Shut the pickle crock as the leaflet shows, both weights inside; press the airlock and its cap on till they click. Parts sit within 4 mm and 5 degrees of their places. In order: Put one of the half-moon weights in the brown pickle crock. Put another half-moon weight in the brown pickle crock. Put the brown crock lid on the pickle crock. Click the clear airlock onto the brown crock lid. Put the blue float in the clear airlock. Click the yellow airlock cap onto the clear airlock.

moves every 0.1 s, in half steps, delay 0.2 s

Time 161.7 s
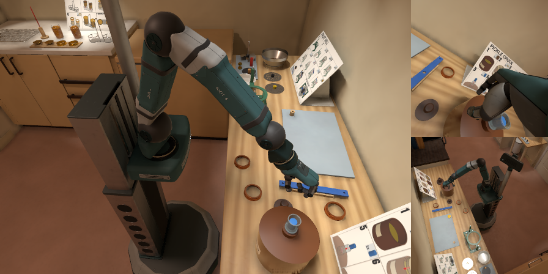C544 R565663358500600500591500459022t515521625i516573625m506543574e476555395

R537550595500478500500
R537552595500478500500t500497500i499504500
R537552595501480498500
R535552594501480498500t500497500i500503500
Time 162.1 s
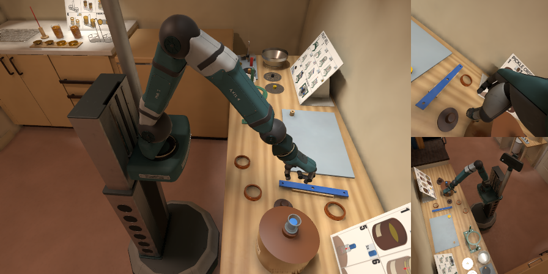C544 R572673377500600499597500475028t515517625i516576625m506543574e485558397

R535552594500480500500i500502500
R535554594500480500500t500497500i500503500
R535554594501480498500
R532554592501482498500t500497500i500503500
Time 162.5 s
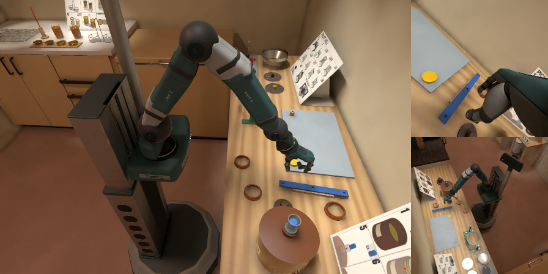C544 R579684395500600500599500490032t515514625i515579625m506543574e496564402

R533554590501482498500t500497500
R530552583500484500500t500497500i500503500
R526548571500486500500i500502500
R518538554501490498500t500498500
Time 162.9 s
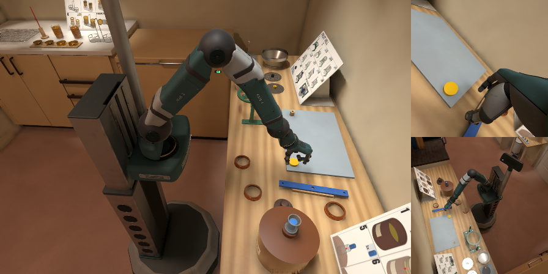C544 R586696414500600500600500503037t515511625i515582625m506543574e507572408

R511530538501494498500
R507518523
R502508511500498500500
hold
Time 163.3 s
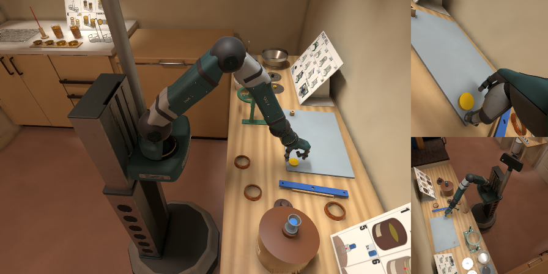C544 R589703424500600500600500510039t515509625i515584625m506543574e512578412

hold
hold
hold
R500512500t500502500i500497500
R499526502t501507500i501493500m500500498
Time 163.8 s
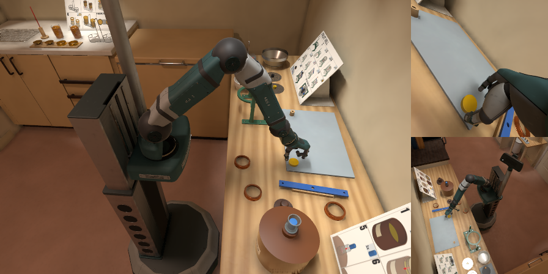C544 R589704424500600500599500510040t515509625i515584625m506543574e512578413

R499532502t500501500i500498500m500500501
R499526502t500507500i500493500m500500499
R500514500t500499500i499500500m500500501
R500506500t500505500i500495500m500500499
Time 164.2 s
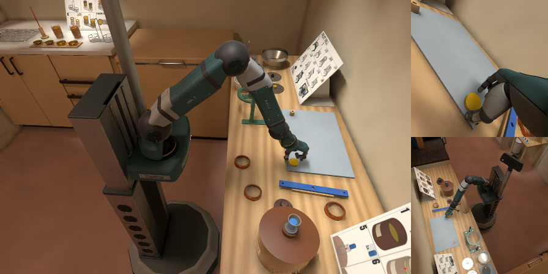C544 R589709425500600500599500511034t515513625i515580625m506543574e515581413

Rt500499500i500503500m500500501
Rt500504500i500495500
Rt500504500i500495500
Rt500505500i500495500
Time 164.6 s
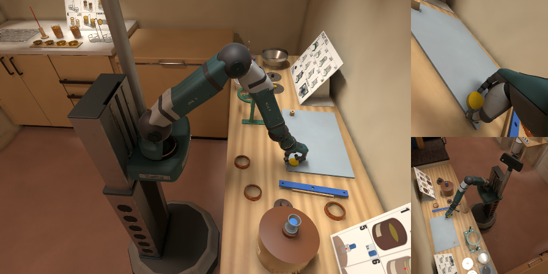C544 R589710425500600500599500511030t515515625i515577625m506543574e516582413

Rt500505500i500495500
Rt500503499
Rt500509498i501490498m500500497
Rt501515497i502485497
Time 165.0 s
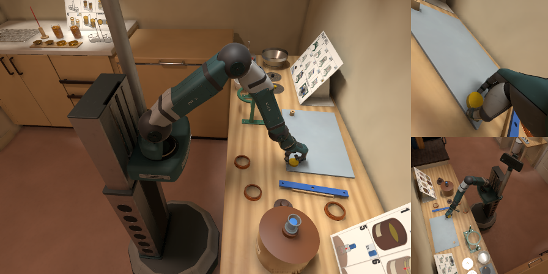C544 R589710425500600500599500511025t515519625i515573626m506543574e516582413

Rt501516497i502484496m500500497
Rt501517497i502484496m500500497
Rm500500497
Rm500500497
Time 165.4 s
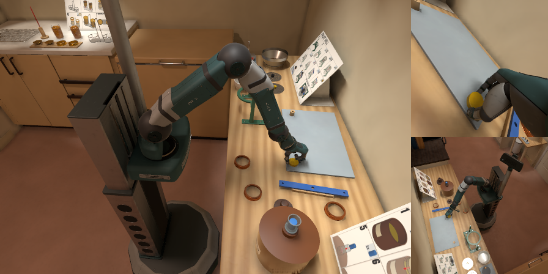C544 R589710425500600500599500511023t515520624i515571625m506543571e516582413

Rm500500497
hold
R500498500t502517497m500500497
R500490500
R499478497m500500497
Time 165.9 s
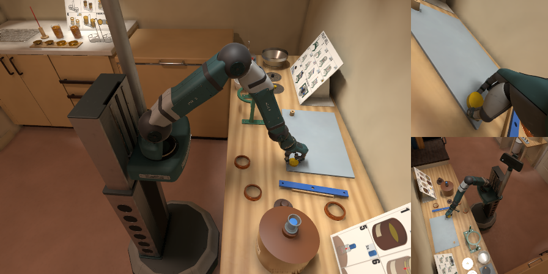C544 R589710425500600500599500511023t515520624i515571625m506544567e516582413

R494466487500504500500
R488458471500506500500
R482450450500510500500m500501499
R477444435500514500500
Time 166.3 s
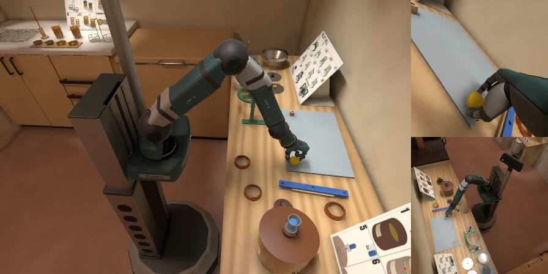C544 R588703422500600500600500508023t515520624i515571625m506544564e512577411

R472440425499516502500
R469438418499516502500
R468438413499518502500
R468440413500520500500
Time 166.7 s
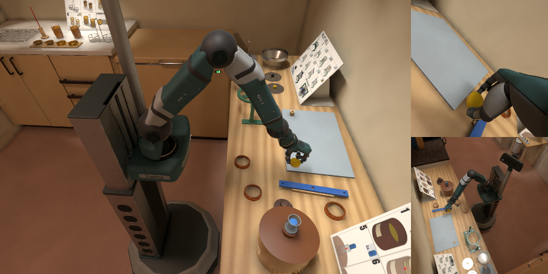C544 R583691407500600500600500498023t515520624i515571625m506544563e502568405

R467442410500520500500
R467442410499520502500
R467444407499520502500
R467444407499520502500
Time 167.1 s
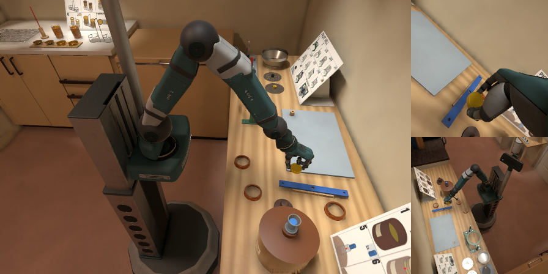C544 R576679390500600501599500483024t515520624i515571625m506544563e489560400

R465444406499522502500
R466446405500522500500
R466448405500522500500
R464448404499522502500
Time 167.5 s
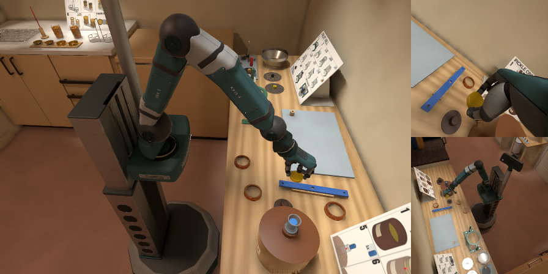C544 R569667371500600501595500468024t515520624i515571625m506544563e478556397

R464450404499522502500
R464452401499522502500
R464456401500522500500
R464462401500522500500
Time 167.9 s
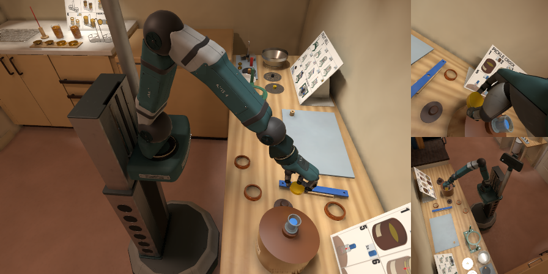C544 R562657352500600501588500453023t515520624i515571625m506544563e471553395

R466472409500520500500
R470486424497516501500
R480504447497510501500
R487516468500506500500
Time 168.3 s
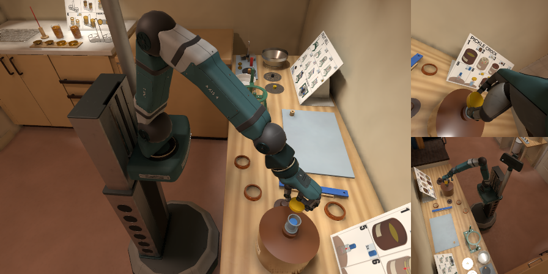C544 R556651335500600501581500441023t515520624i515571625m506544563e468553393

R494514484
hold
R497500498498500499500
R498500499
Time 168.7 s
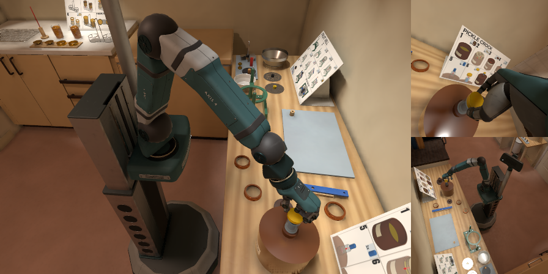C544 R555653331500600501579500439023t515520624i515571625m506544563e470554391

hold
hold
R501506498
R503512499499498502500
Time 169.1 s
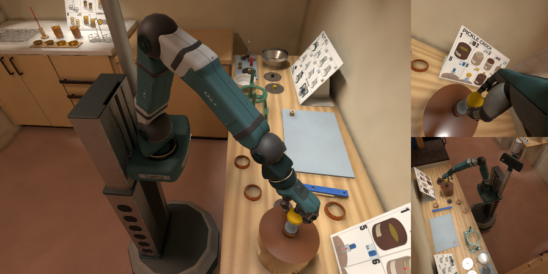C544 R554653331500600500579500439023t515520624i515571625m506544563e470554391

R503516499
R503514499
R500514500
R500514500
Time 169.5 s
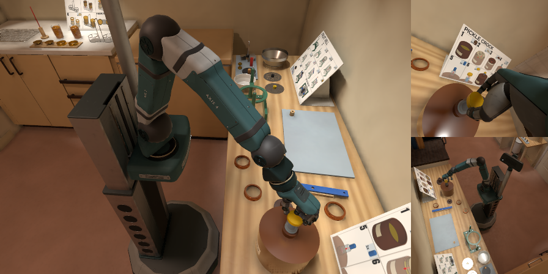C544 R555656330500600500580500440023t515520624i515571625m506544563e471555390

hold
hold
hold
hold
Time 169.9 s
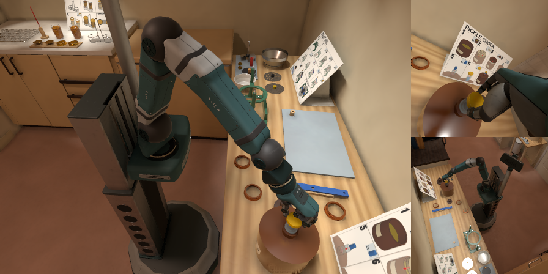C544 R555658330500600500580500440023t515520624i515571625m506544563e472555389

hold
R500504500t503526493i503476493
R500508500t504535489i504468488
R500514500t504535488i505467487
R500514500t503536488i506466487
R500518500
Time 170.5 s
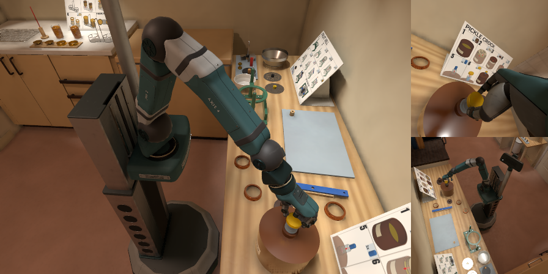C544 R555659330500600500580500440022t516520624i514571625m506544563e473555389

R500522500
R502522501502500501500
R500520500
R500522500
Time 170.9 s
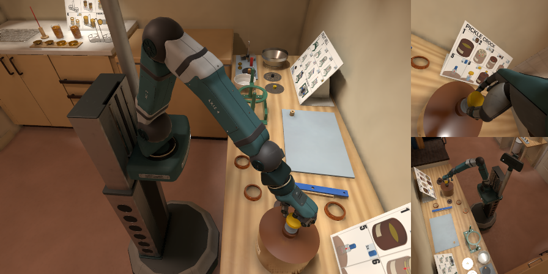C544 R555660331500600500580499439022t516521624i520570625m506544563e473555388

hold
R500522500
hold
hold
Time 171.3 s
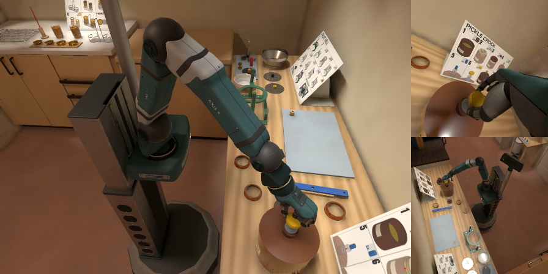C544 R555660331500600500579499439021t516521624i520570625m506544563e473555388

R499510497
R499504497t502527492i499473491
R499504497t501510498i499491498
Rt500499500i500501500
R498506499t500497500i501503500
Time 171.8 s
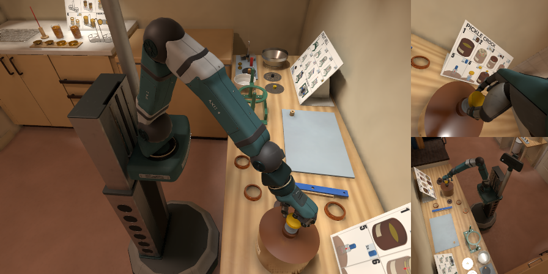C544 R555660331500600500580500439022t515520624i519570625m506544563e473555388

Rt500496500i501505500
Rt500491499i499511500m500499505
Rt500493500i497510500m500500506
Rt500496500i496506500m500500506
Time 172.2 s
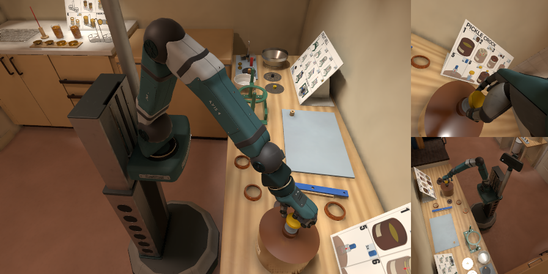C544 R555661331500600500580500439028t515516624i520574625m506544563e473556388

Rm500500506
Rt500501500i498499500m500499505
Rt500501500
Rm500500502
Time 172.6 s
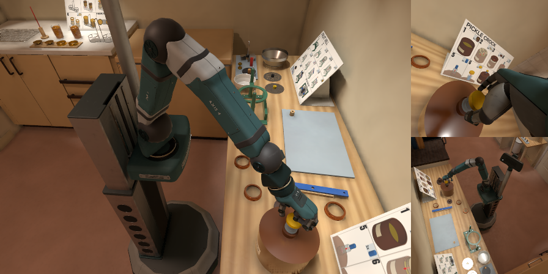C544 R555661331500600500580500439037t515511624i516582625m506544572e473556388

hold
R500496500
R500482500
R499462502t500499500i500502500
R491442506
